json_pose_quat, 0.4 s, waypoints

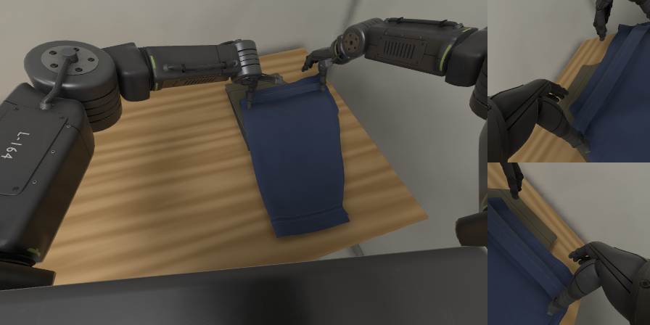R 676 -273 873, 0 0 -100, 94 34 0, 81, tips 12 -10 103, 18 88 105, 4 90 105, -11 90 102, -23 87 86. L 631 -72 874, 4 0 -100, -98 18 -4, 81, tips 12 10 103, 18 -90 104, 4 -90 105, -10 -90 102, -23 -87 86. Base. Head -5 60. Camera 121 -7 1348, 49 -4 -87, -9 -100 0
{"right": {"position": [0.676, -0.273, 0.873], "rotation": [0.000, -0.573, -0.820, -0.001], "gripper": 0.081, "thumb": [0.012, -0.010, 0.103], "index": [0.018, 0.088, 0.105], "middle": [0.004, 0.090, 0.105], "ring": [-0.011, 0.090, 0.102], "little": [-0.023, 0.087, 0.086]}, "left": {"position": [0.631, -0.072, 0.874], "rotation": [0.014, -0.641, 0.768, -0.014], "gripper": 0.081, "thumb": [0.012, 0.010, 0.103], "index": [0.018, -0.090, 0.104], "middle": [0.004, -0.090, 0.105], "ring": [-0.010, -0.090, 0.102], "little": [-0.023, -0.087, 0.086]}, "base": [0.000, 0.000, 0.000], "head": [-0.087, 1.047]}

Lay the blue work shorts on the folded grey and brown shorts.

{"right": {"position": [0.661, -0.247, 0.881], "rotation": [-0.079, -0.514, -0.844, -0.132], "thumb": [0.013, -0.010, 0.103], "index": [0.018, 0.090, 0.105], "middle": [0.003, 0.090, 0.105], "little": [-0.024, 0.088, 0.086]}, "left": {"position": [0.630, -0.109, 0.881], "rotation": [0.104, -0.656, 0.739, -0.117], "middle": [0.004, -0.091, 0.105], "little": [-0.023, -0.088, 0.086]}, "head": [-0.089, 1.047]}
